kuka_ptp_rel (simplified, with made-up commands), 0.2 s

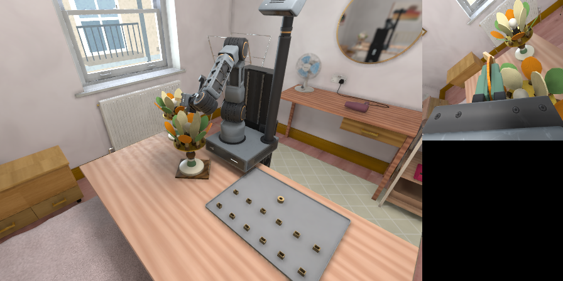R joints -20 -4 126 -59 107 152, 324 -68 1217, -20 -95 -26, -89 28 -36, 2. Torso joints 533. Base. Camera 859 657 1573, -58 -61 -54, -72 70 -1

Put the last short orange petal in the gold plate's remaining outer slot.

PTP_REL {A1 5.45, A2 -2.17, A3 -0.36, A4 1.56, A5 -1.26, A6 3.28}
GRIP(2.8)
